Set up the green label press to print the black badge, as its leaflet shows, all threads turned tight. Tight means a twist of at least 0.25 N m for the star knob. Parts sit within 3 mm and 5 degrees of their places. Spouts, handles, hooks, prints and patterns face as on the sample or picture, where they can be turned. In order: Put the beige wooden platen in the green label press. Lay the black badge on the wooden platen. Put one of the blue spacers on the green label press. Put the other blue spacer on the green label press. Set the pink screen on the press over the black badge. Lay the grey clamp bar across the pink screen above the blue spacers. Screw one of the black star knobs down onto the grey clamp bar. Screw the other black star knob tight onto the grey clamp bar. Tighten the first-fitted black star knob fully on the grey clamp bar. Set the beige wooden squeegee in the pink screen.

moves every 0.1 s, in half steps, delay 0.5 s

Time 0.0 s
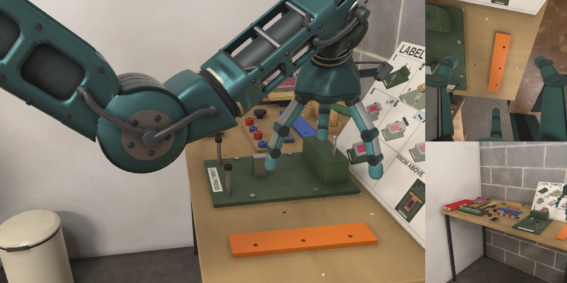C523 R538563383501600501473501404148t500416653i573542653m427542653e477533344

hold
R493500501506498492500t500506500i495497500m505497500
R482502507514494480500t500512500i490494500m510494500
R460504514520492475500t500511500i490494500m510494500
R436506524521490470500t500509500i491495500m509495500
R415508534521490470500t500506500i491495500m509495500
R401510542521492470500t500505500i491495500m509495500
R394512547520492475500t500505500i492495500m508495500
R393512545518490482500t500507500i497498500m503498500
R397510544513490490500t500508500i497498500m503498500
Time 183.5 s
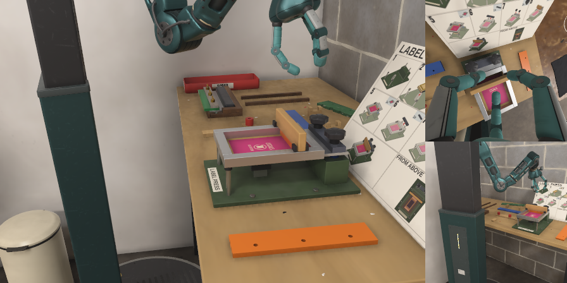C523 R546539439529592474436498423046t500469652i527516652m472516653e478526475

hold
hold
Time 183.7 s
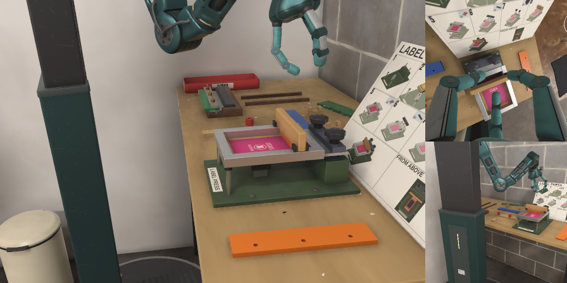C523 R545539439529592474436498423046t500469652i527516652m472516653e478526475

done
